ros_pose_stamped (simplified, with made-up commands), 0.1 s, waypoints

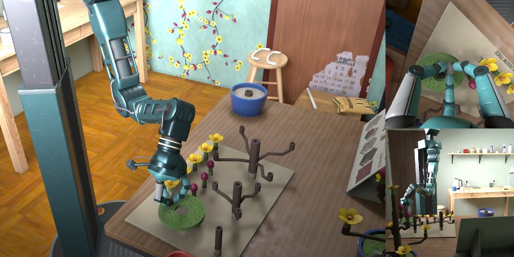R 248 -369 81, 0 0 -100, 51 86 0, 17, tips 0 -17 151, 14 8 151, -15 9 151. Base. Camera 248 -1156 824, 7 83 -55, 100 -8 0
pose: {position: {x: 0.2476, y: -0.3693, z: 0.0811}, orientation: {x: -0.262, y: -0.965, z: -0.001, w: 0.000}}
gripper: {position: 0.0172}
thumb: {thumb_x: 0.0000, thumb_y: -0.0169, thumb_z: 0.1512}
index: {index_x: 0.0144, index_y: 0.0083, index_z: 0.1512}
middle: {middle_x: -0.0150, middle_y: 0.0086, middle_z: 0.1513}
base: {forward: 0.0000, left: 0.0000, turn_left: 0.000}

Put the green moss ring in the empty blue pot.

pose: {position: {x: 0.2508, y: -0.3661, z: 0.1322}, orientation: {x: -0.265, y: -0.964, z: -0.002, w: -0.007}}
gripper: {position: 0.0021}
thumb: {thumb_x: 0.0000, thumb_y: -0.0082, thumb_z: 0.1473}
index: {index_x: 0.0028, index_y: 0.0016, index_z: 0.1453}
middle: {middle_x: -0.0043, middle_y: 0.0028, middle_z: 0.1461}
